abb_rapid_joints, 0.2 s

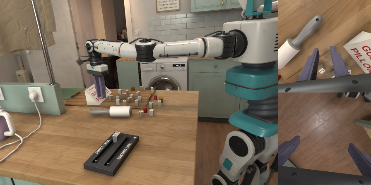R joints -18 122 24 116 -61 80 -145, 374 -343 174, 0 0 -100, 0 100 0, 128. L joints 91 68 -84 43 85 -95 -97, 446 665 88, -1 0 -100, 95 30 -1, 30. Torso joints 393. Base. Camera -518 904 433, 85 -41 -34, -46 -89 -8
T_ROB_R: MoveAbsJ [-17.7,122.5,24.0,115.8,-60.7,79.7,-145.0], vmax, fine, tool0;
T_ROB_R: g_MoveTo 128.0;
T_ROB_L: MoveAbsJ [91.1,67.9,-84.2,43.2,85.1,-95.4,-97.3], vmax, fine, tool0;
T_ROB_L: g_MoveTo 29.8;
Set_torso [392.7];
Set_base [0.0,0.0,0.0];

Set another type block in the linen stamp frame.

T_ROB_R: MoveAbsJ [-17.7,122.4,24.0,115.8,-60.7,79.8,-145.1], vmax, fine, tool0;
T_ROB_L: MoveAbsJ [90.3,58.8,-83.4,36.9,84.3,-94.2,-98.3], vmax, fine, tool0;
